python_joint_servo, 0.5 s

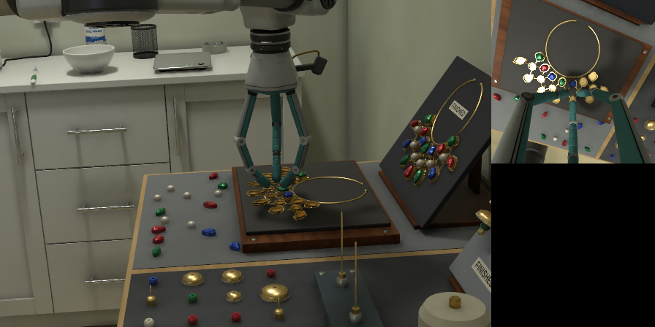R joints 101 24 -103 81 -83 80 -29, 587 -28 61, 0 0 -100, -10 -99 0, 17, tips 0 -15 199, 13 8 199, -13 8 199. Torso joints 292. Base. Camera 569 -1212 489, -2 95 -32, 100 1 -4
arm.servo_j([1.762, 0.426, -1.803, 1.407, -1.452, 1.401, -0.507])
arm.gripper.move(0.017)
arm.move_thumb(0.000, -0.015, 0.199)
arm.move_index(0.013, 0.008, 0.199)
arm.move_middle(-0.013, 0.008, 0.199)
torso.move(0.292)
base.move(0.000, 0.000, 0.000)

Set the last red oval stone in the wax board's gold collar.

arm.servo_j([1.822, 0.676, -1.852, 1.881, -1.506, 1.367, -0.287])
arm.gripper.move(0.018)
arm.move_index(0.014, 0.008, 0.199)
arm.move_middle(-0.013, 0.007, 0.199)
torso.move(0.291)
